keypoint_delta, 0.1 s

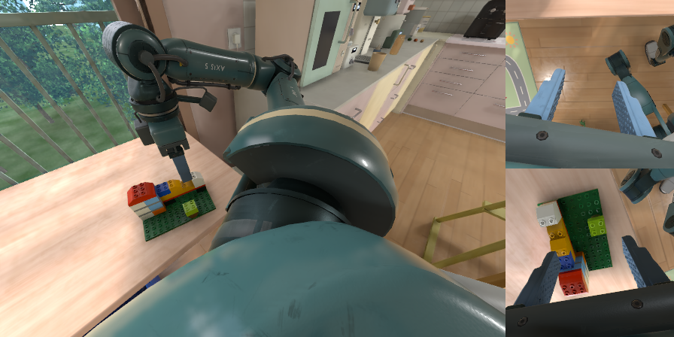R -159 258 271, -1 100 0, 50 1 -86, 70. L -404 220 -140, 0 100 0, 87 1 50, 54. Base. Head -71 45. Camera 441, 0 71 71, 100 0 0

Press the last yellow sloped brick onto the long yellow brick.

done
